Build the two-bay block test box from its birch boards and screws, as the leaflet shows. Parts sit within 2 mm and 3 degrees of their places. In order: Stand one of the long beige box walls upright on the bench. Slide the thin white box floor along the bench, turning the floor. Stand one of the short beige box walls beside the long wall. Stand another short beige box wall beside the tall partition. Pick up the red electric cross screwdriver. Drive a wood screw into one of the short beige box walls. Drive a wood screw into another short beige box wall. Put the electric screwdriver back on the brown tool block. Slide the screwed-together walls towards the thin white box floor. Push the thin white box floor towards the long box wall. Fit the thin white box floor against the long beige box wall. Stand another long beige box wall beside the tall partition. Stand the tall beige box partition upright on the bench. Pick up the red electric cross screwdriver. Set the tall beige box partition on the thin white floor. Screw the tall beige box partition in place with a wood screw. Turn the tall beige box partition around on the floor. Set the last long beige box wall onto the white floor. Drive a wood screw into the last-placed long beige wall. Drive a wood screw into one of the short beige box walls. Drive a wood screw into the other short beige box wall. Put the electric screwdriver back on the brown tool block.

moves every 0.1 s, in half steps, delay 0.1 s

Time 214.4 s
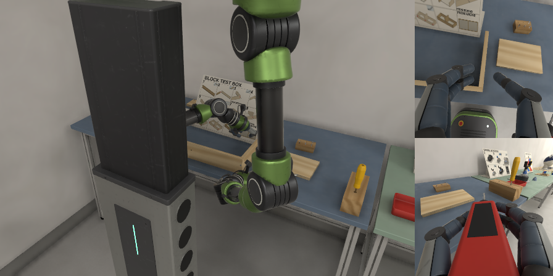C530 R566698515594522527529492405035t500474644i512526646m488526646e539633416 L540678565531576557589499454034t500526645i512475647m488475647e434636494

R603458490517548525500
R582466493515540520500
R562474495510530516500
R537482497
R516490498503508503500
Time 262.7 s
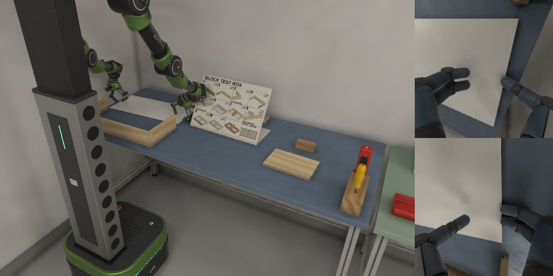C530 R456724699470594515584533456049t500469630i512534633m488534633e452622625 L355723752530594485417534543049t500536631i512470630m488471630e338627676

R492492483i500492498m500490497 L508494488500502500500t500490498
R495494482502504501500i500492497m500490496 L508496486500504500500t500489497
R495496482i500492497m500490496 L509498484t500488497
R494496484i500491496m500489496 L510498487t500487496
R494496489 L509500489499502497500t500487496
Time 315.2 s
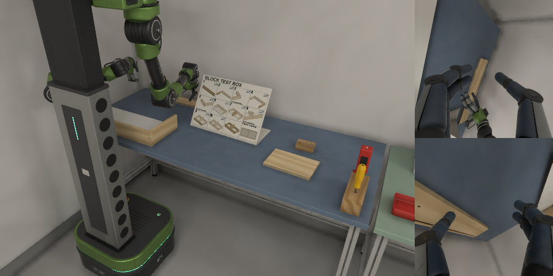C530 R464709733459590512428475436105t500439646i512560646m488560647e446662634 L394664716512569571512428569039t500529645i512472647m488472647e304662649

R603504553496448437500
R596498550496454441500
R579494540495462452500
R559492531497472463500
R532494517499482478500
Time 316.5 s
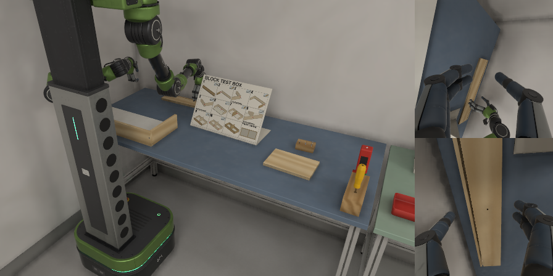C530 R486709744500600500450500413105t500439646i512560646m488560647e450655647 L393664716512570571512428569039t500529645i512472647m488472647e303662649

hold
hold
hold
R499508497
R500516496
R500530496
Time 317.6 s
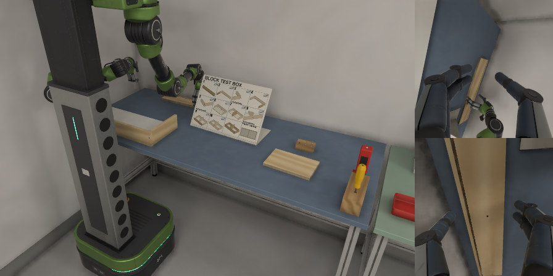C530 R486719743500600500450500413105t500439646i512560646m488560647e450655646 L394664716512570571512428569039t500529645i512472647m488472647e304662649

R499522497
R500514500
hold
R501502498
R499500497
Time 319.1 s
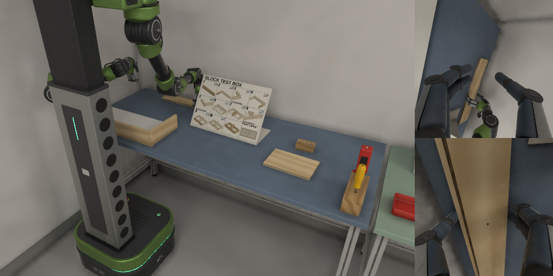C530 R486723743500600499450499413083t500446645i512547646m488547646e450655647 L394664716512569571512428569039t500529645i512472647m488472647e304662649

Rt500499500m500494500
Rt500518500i500486500m500487500
Rt500537494i500473497m500475497
Rt500550486i500462492m500464493
Rt500548487m500463493
hold
Rt500546488
Rm500462492
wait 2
R498494499
R496490500
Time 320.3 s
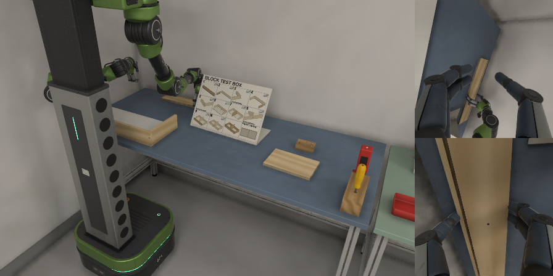C530 R486723743500600499450499413078t500451645i512546646m488546646e450655647 L394664716512570571512428569039t500529645i512472647m488472647e304662649

R489482504
R482476510
R471474515
R459474523
R447478531
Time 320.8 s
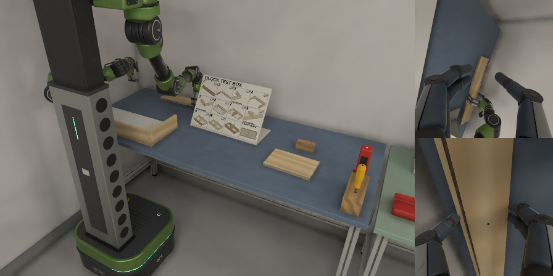C530 R482720746500600499450500413078t500451645i512546646m488546646e448654648 L394664716512570571512428569039t500529645i512472647m488472647e304662649

R439482534
R433486536
R431486537
R431488537502500501500
R429490536
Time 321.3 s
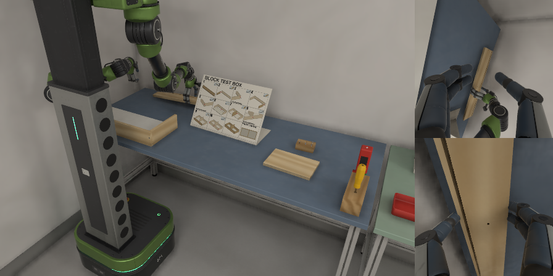C530 R468718754501600499450500413078t500451645i512546646m488546646e443651654 L394664716512570571512428569039t500529645i512472647m488472647e304662649

R428490538
R429490536
R430488534
R431486531
R434476525
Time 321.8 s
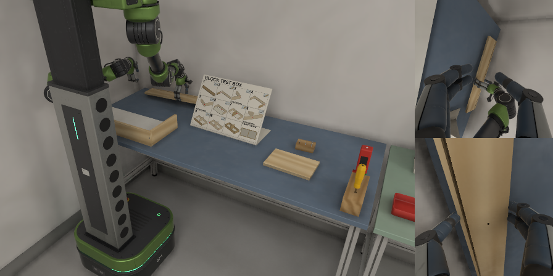C530 R452716762500600500450500413078t500451645i512546646m488546646e438646661 L394664716512570571512428569039t500529645i512472647m488472647e304662649

R440466517
R446454508
R453450501
R464454497
R474464495
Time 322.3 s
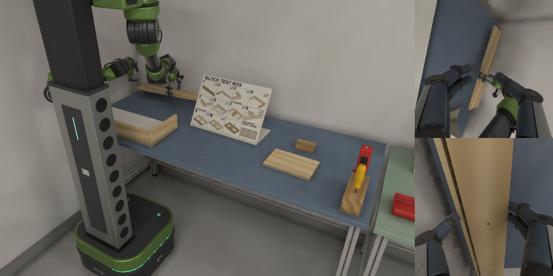C530 R441708764500600500450500413078t500451645i512546646m488546646e433645663 L394664716512570571512428569039t500529645i512472647m488472647e304662649

R485476495
hold
hold
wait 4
R503494497
hold
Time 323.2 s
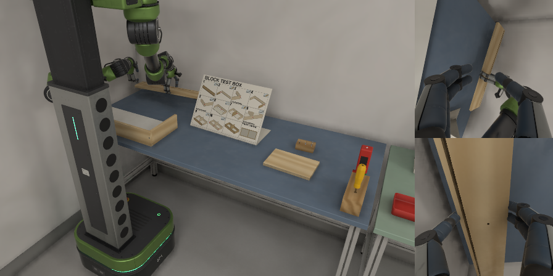C530 R439706764500600500450500413078t500451645i512546646m488546646e432645662 L394664716512570571512428569039t500529645i512472647m488472647e304662649

hold
hold
R490488489494496504500 L502508505
R479478479487492505500 L502516514
R465466467478488510500 L504522521
R454456455470484513500 L504522520
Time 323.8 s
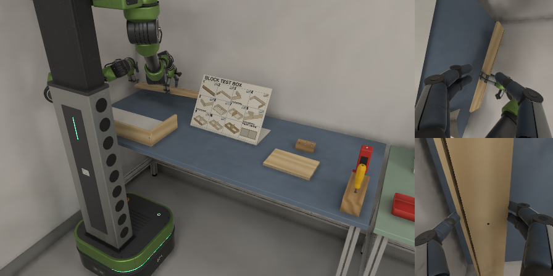C530 R437704762499600495453495412078t500451645i512546646m488546646e432645663 L394666718512570571512428569039t500529645i512472647m488472647e304662647

R441448445463480518500 L503514512
R431440438456478520500
R425436433453476521500
R423436432453476521500
R430440436456476520500
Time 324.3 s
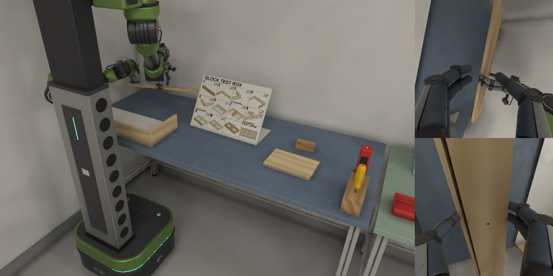C530 R424693749490593465469464412078t500451645i512546646m488546646e429641667 L394668721512570571512428569039t500529645i512472647m488472647e305662646

R438446443459480519500
R451456454467484516500
R462466463475488513500
R478478477485492509500
hold
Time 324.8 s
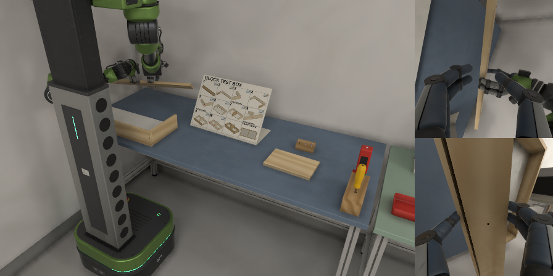C530 R412684738486580442485440421078t500451645i512546646m488546646e426636671 L394668721512570571512428569039t500529645i512472647m488472647e305662646

hold
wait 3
R501496498500500500500
L502498496
hold
hold
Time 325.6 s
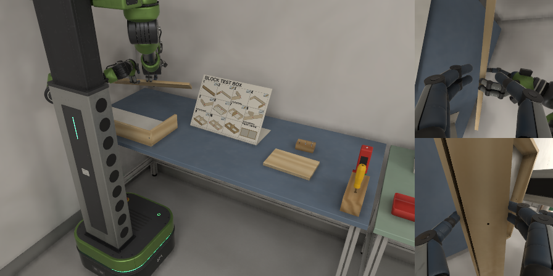C530 R411683738486579440486438423078t500451645i512546646m488546646e426635672 L394668721512570571512428569039t500529645i512472647m488472647e305662646

L504508506502500501500
L505520518
L505530528504502500500
L507536534506502501500
L508540536
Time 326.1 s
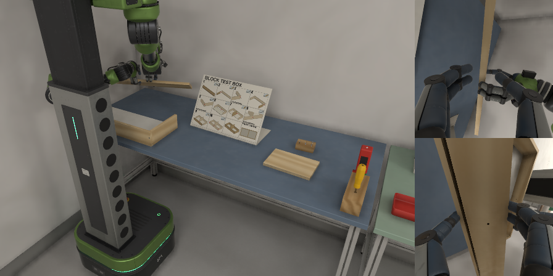C530 R411683738486579440486438423078t500451645i512546646m488546646e426635672 L395673725512568572512427567039t500529645i512472647m488472647e306663644

L509540539504500500500
L508534536
L507528529
L504520520
L503514512
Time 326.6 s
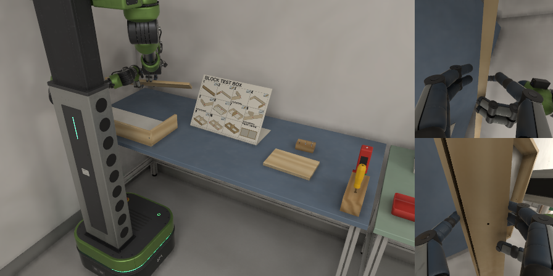C530 R411683738486579440486438423078t500451645i512546646m488546646e426635672 L397680733512567573512426566039t500529645i512472647m488472647e311664642

L502506505
hold
L501500498
Lt500496500i500504500m500505500
Li500505500
Lt500495500i500505500m500506500
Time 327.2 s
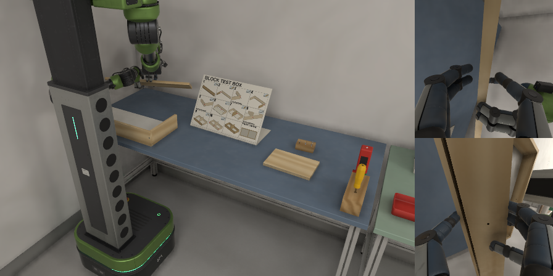C530 R411683738486579440486438423078t500451645i512546646m488546646e426635672 L397681734513567573512426566036t500527645i512474647m488474647e312664642

Lt500496500i500505500m500506500
Lt500496500i500505500m500506500
Lt500496500i500505500m500506500
Lt500496500i500505500m500506500
Lt500496500i500505500m500506500
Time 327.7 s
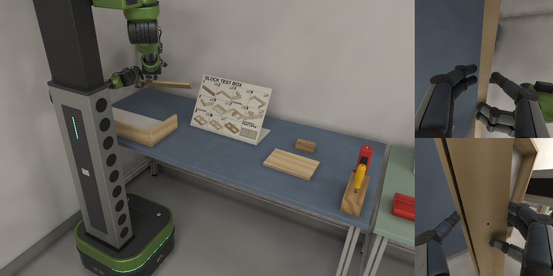C530 R411683738486579440486438423078t500451645i512546646m488546646e426635672 L397681734513567573512426566021t500520645i512481647m488483647e312664642

Lt500496500i500505500m500506500
Lt500496500i500505500m500506500
Lt500501500i500505500m500501499
Lt500501500i500505500
Lt500492497i500505498m500508497
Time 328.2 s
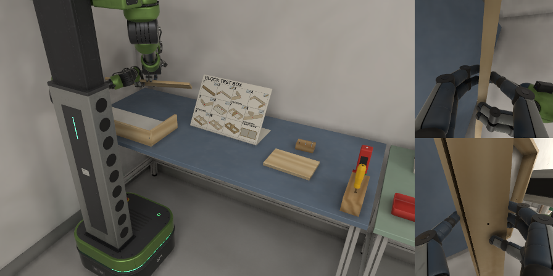C530 R411683738486579440486438423078t500451645i512546646m488546646e426635672 L397681734513567573512426566013t500518646i512488647m488488647e311664642

Lt500475488i500516492m500520491
Lt500463477i500526485m500530484
Lt500461473i500530482m500533481
Lt500463475
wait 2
R500498496t500525497i500480498m500480498
Rt500499500i500500501m500500501
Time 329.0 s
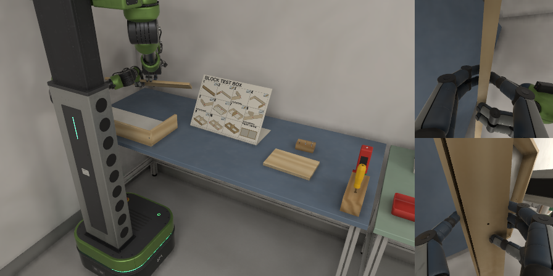C530 R411683738486579440487438422079t500451645i512546646m488546646e426635672 L397681734513567573512426566008t500514644i512489646m488489646e312664642

Rt500499500i500501500m500501500
Rt500498500i500503500m500503500
R501498498t500498500i500503500m500503500
Rt500494500i500508500m500508500
Rt500489501i500512500m500512500
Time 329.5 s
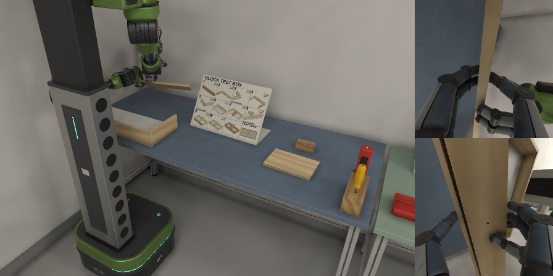C530 R411683738486579440487438423089t500445645i512551647m488551647e426635672 L397682734512567573512426566008t500514644i512489646m488489647e312664642

hold
Rt500496501
Rt500501500
R502494501
R503484508
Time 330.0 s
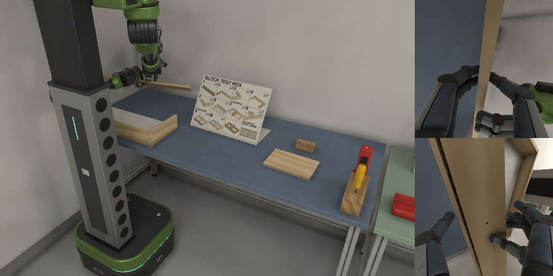C530 R411683738486579440487438423106t500438646i512560647m488561647e426635672 L397682734512567573512426566008t500514644i512489646m488489647e312664642

R506472516
R507462523
R508460526
R506462525
R505472518
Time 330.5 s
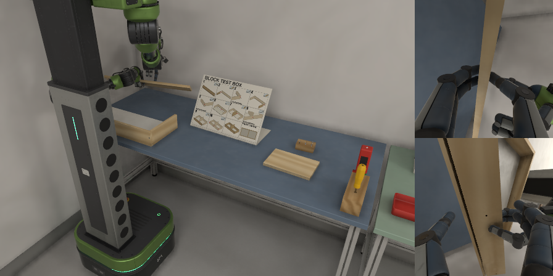C530 R412676743486578440486438423105t500438646i512560647m488561647e426629677 L397682734512567573512426566008t500514644i512489646m488489647e312664642

R503482508
hold
hold
Lt500464477i500530482m500534480
hold
hold
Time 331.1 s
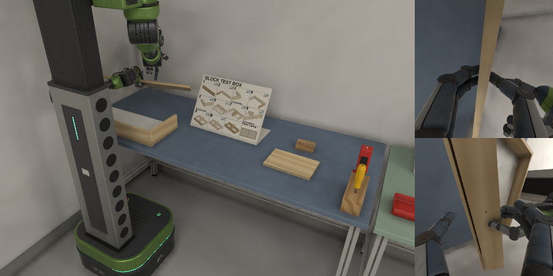C530 R413674744486579440487438423105t500438646i512560647m488561647e426627678 L397682734512567573512426566008t500514644i512489646m488489647e312664642

R500492496e499490502 L501488498e501494498
R500480496e499476502 L501476498e501480498
R502464496e501460503 L502460496e500464500
R502448496e501448503 L500448496e500452500
R502436496e500442504 L501434494e500448500
